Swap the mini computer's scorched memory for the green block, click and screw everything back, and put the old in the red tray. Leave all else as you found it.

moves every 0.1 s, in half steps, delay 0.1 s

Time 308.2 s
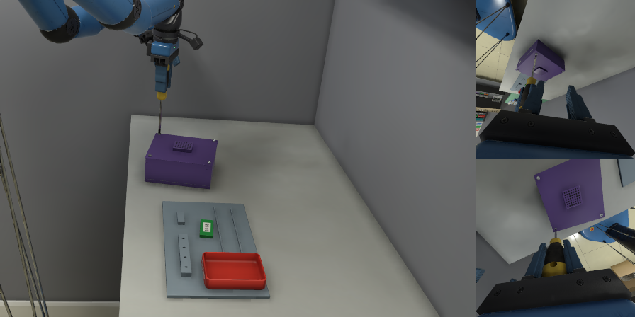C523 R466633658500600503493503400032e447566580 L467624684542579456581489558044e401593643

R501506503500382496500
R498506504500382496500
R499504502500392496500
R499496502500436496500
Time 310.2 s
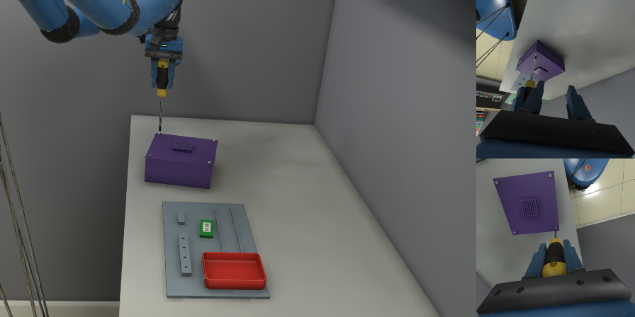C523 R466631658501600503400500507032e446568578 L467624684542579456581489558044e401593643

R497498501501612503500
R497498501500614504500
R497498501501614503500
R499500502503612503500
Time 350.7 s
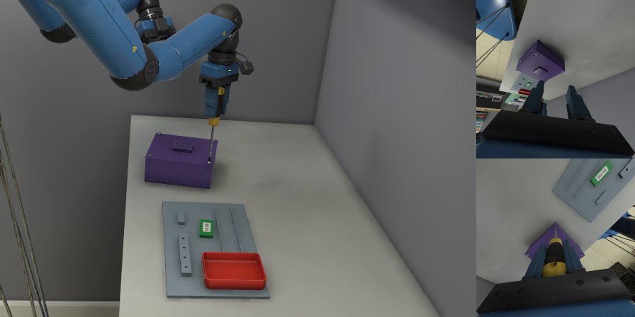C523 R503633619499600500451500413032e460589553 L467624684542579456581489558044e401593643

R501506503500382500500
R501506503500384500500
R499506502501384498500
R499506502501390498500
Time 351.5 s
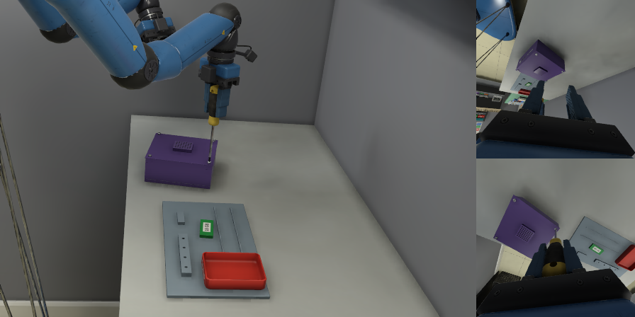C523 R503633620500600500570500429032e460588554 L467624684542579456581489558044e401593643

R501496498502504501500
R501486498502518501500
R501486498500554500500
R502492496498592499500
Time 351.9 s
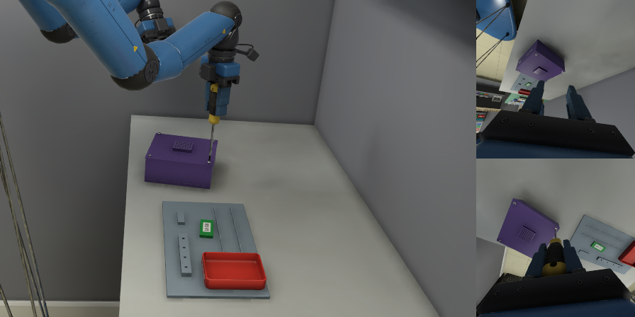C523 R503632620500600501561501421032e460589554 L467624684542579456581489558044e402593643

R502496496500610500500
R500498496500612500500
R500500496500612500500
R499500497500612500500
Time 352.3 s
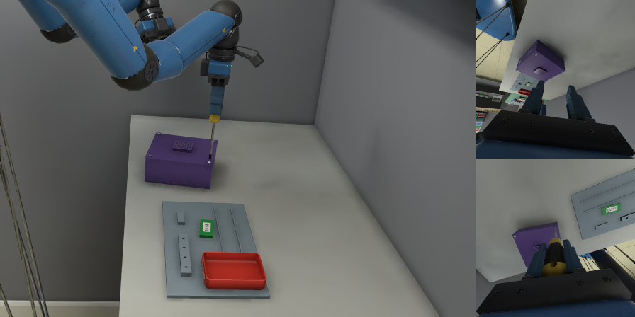C523 R503631619500600500484500401032e460589554 L467624684542579456581489558044e402593643

R499498497500612500500
R497498497499612502500
R496500498499612502500
R496500498500612500500
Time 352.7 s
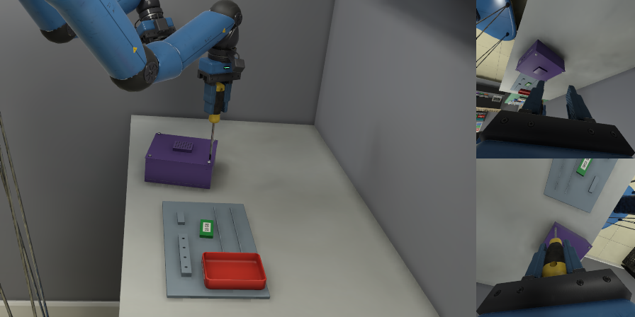C523 R503631619500600500415500447032e460589553 L467624684542579456581489558044e402593643

R496498498500614500500
R496498498500614500500
R496498500500612500500
R495500502500612500500
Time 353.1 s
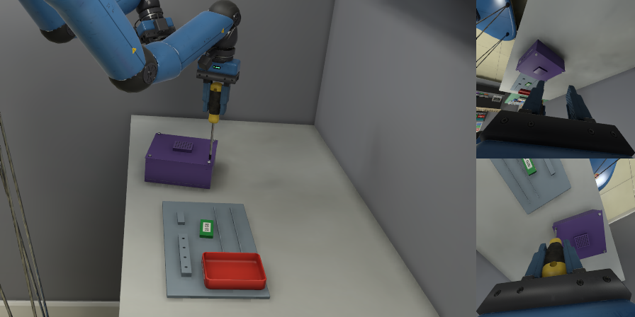C523 R502631619500600500404500529032e460590553 L467624684542579456581489558044e402593643

R497500503500612500500
R497500501499612502500
R499498502500612500500
R499498502500614500500
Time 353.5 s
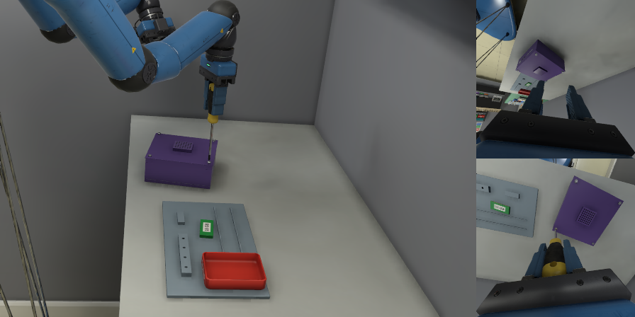C523 R501631619500600500459500591032e460590553 L467624684542579456581489558044e402593643

R498498504500614500500
R500498504500612500500
R501498503500612500500
R501502503500606500500
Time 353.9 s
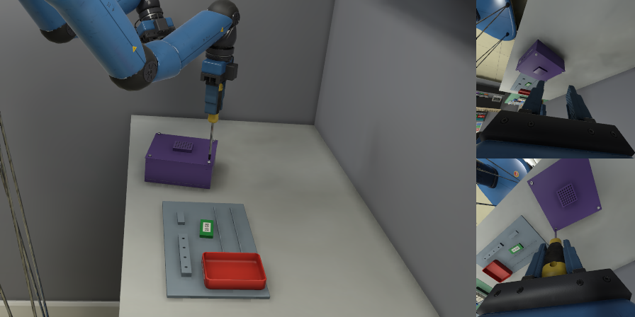C523 R502631620500600500542500591032e460589554 L467624684542579456581489558044e402593643

R500510500500572500500
R500516500500524500500
R499512497500462500500
R497506497500412500500
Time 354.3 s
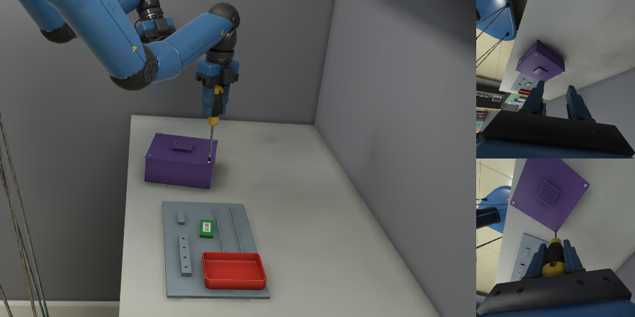C523 R502633620500600500573500569032e460589554 L467624684542579456581489558044e402593643

R497506497500388500500
R498506495500384500500
R500506496500382500500
R500506496499382502500
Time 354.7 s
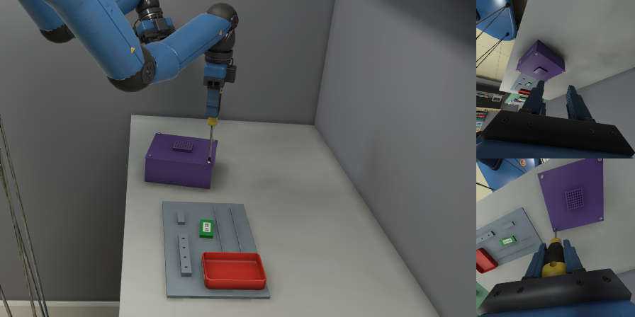C523 R501633620500600501500499600032e459590553 L467624684542579456581489558044e401593643

R502506496499384502500
R502506496500384500500
R502506496500382500500
R502506496500382500500
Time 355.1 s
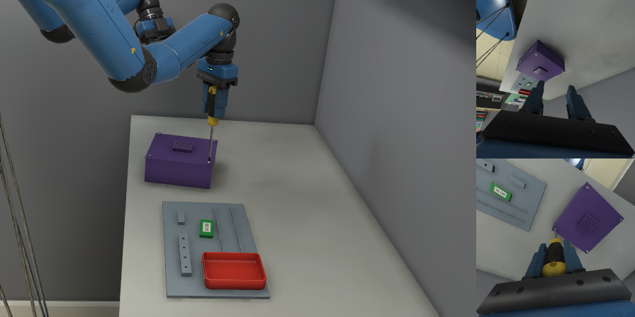C523 R502633619500600501423500564032e460590553 L467624684542579456581489558044e402593643

R503506497500384500500
R503506497498384499500
R504506500498382499500
R504506500500382500500
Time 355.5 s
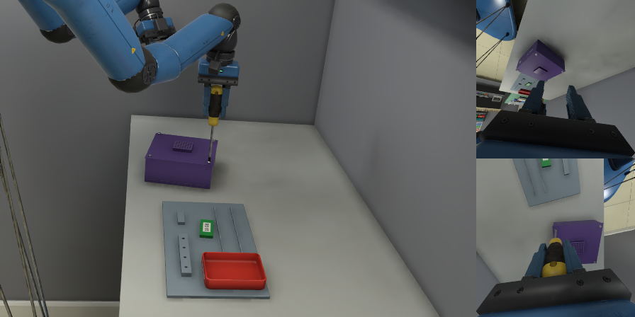C523 R502633619500600500402500481032e460590553 L467624684542579456581489558044e401593643

R504506500500384500500
R502506501500384500500
R502506501500382500500
R502506501500382500500
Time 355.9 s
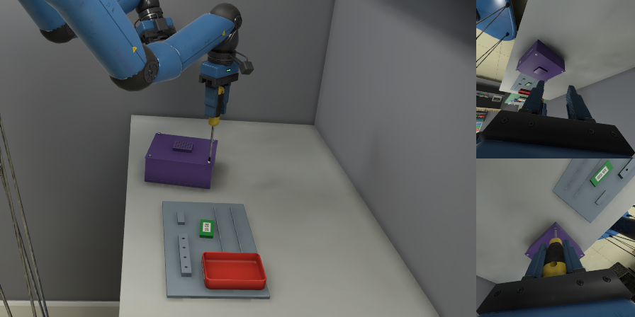C523 R503633619500600500451500413032e460589553 L467624684542579456581489558044e401593643

R501506503500384500500
R501506503501384498500
R499506502501384498500
R499504502500392500500
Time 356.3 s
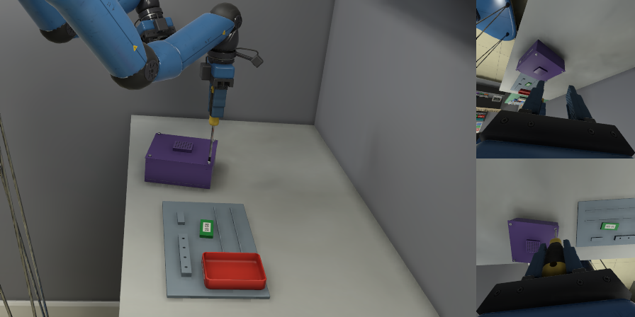C523 R503633620500600500536500407032e461589554 L467624684542579456581489558044e401593643

R500496500500436500500
R501486498500492500500
R501486498500550500500
R501492498500592500500
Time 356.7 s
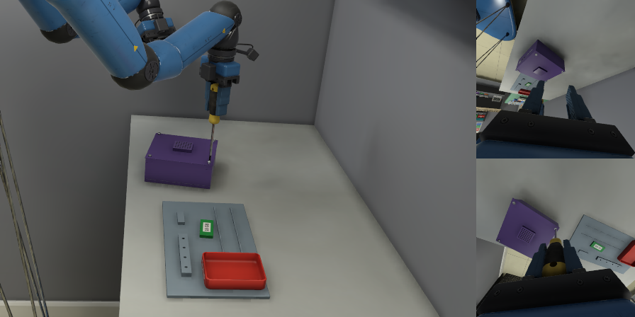C523 R503632620500600500562500421032e460589554 L468625684542579456581489558044e401593643

R500496496500610500500
R500498496500612500500
R500500496500612500500
R499498497500612500500
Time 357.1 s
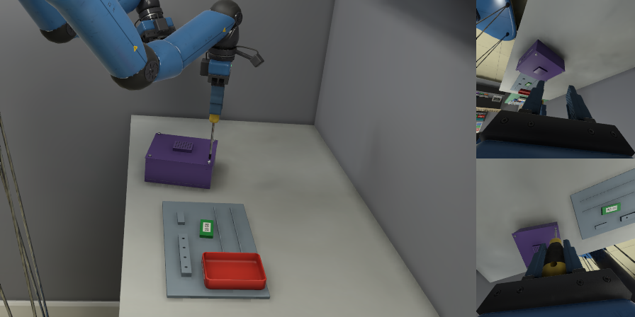C523 R503631619500600500484500401032e461589554 L467624684542579456581489558044e402593643

R499498497500612500500
R497500497500612500500
R497500497500612500500
R496498498500612500500
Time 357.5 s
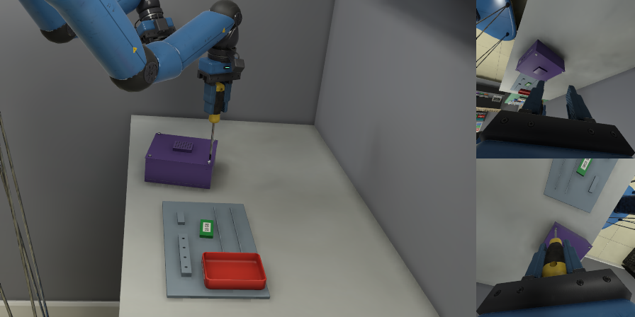C523 R503631619500600500415500447032e460589553 L467624684542579456581489558044e402593643

R496498498500614500500
R496500500499614502500
R496500500499612502500
R497498501500612500500
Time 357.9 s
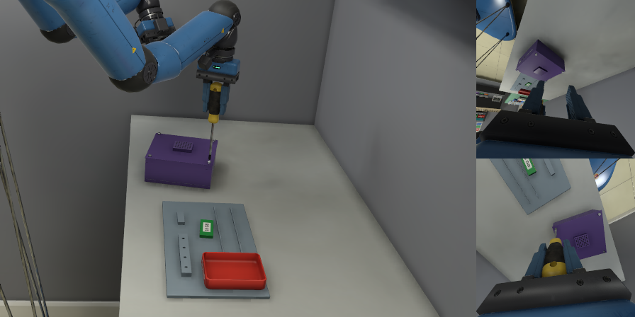C523 R502631619500600500404500529032e460590553 L467624684542579456581489558044e402593643

R497498501500612500500
R497498503500612500500
R497498503500614500500
R498498504500614500500
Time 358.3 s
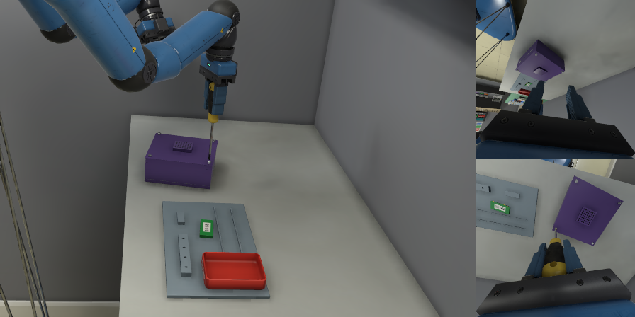C523 R501631619500600500459500591032e460590553 L467624684542579456581489558044e402593643

R501500503500612500500
R501500503500612500500
R501500503500612500500
R501498503500604500500
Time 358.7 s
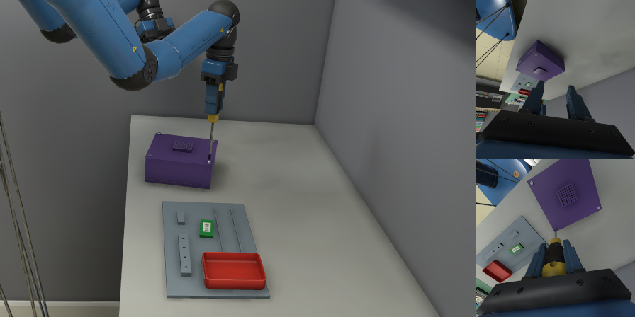C523 R502631620500600500543500591032e460589554 L467624684542579456581489558044e401593643

R500498500500566500500
R498500499500524500500
R498500499
hold
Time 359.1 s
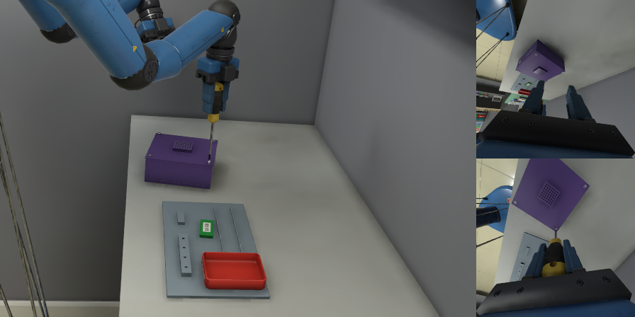C523 R502631620500600500575500567032e460589554 L467624684542579456581489558044e402593643

R500500500500500500500
R500508500500506500500
R500516500500502500500
R499512497500458500500
R497506497500410500500
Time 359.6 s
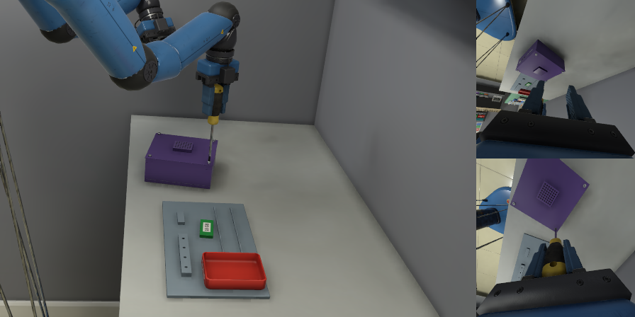C523 R502633620500600500576500565032e460589554 L467624684542579456581489558044e402593643

R498506495500390500500
R500506496500384500500
R500506496499382502500
R500506496499384502500
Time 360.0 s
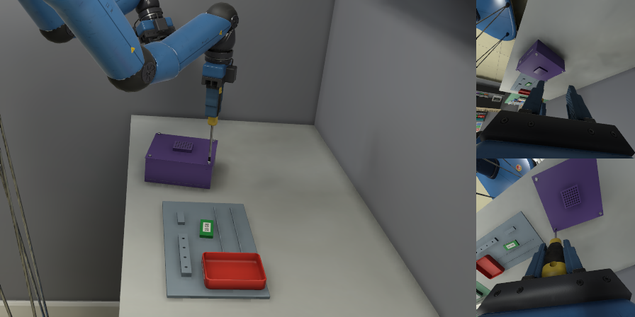C523 R501633620500600501510499599032e459590553 L467624684542579456581489558044e401593643

R502506496500384500500
R502506496500384500500
R502506496500382500500
R502506496500382500500
